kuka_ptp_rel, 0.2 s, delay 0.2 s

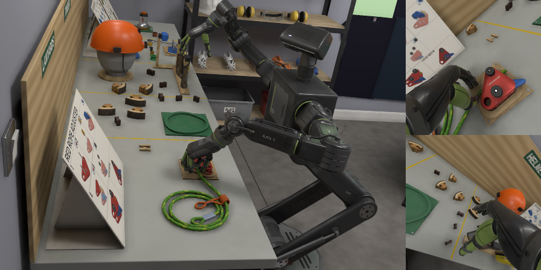R joints 123 67 -74 113 -89 104 -130, 395 -304 1080, 0 1 -100, 100 -9 0, 96, tips 15 -12 123, 21 106 124, 4 106 125, -13 107 122, -28 104 102. L joints 119 77 -113 111 89 -57 26, 473 324 881, -3 -11 -99, -98 20 1, 21, tips 15 -29 124, 23 -65 125, 6 -65 125, -10 -41 63, -21 -39 59. Torso joints 259. Base. Camera 782 1623 1659, -21 -87 -44, -98 18 12

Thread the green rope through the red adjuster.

L: PTP_REL {A1 1.75, A2 1.78, A3 1.03, A4 1.44, A5 -2.34, A6 -3.44, A7 3.51}
L: GRIP(22.6)
L: SET_thumb({thumb_x -0.2, thumb_y 1.5, thumb_z -0.2})
L: SET_index({index_x 0.0, index_y -1.2, index_z 0.0})
